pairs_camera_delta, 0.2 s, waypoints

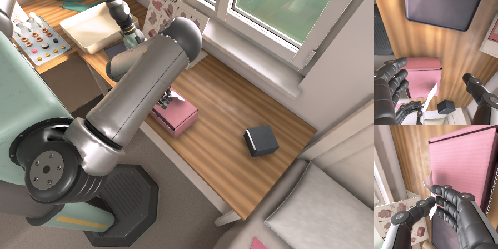R -88 -129 924, 44 -1 90, -56 77 29, 0, tips 0 -9 144, 23 1 145, 0 5 147, -23 3 145. L -201 -310 982, 25 56 79, 72 -66 23, 100, tips 0 59 145, 23 -57 146, 0 -58 146, -23 -58 146. Base. Camera 1696, 3 -49 -87

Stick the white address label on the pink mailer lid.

R: position x=-1 y=+5 z=+9 rotation rx=+0.0 ry=-0.1 rz=+0.0 thumb thumb_x=+0 thumb_y=+4 thumb_z=-2 index index_x=+0 index_y=+0 index_z=+0 middle middle_x=+0 middle_y=-8 middle_z=-3 ring ring_x=+0 ring_y=+0 ring_z=+0 | L: position x=+0 y=+0 z=+0 thumb thumb_x=+0 thumb_y=+0 thumb_z=+0 index index_x=+0 index_y=+0 index_z=+0 middle middle_x=+0 middle_y=+0 middle_z=+0 ring ring_x=+0 ring_y=+0 ring_z=+0 | base forward=+0 left=+0 turn_left=+0.0
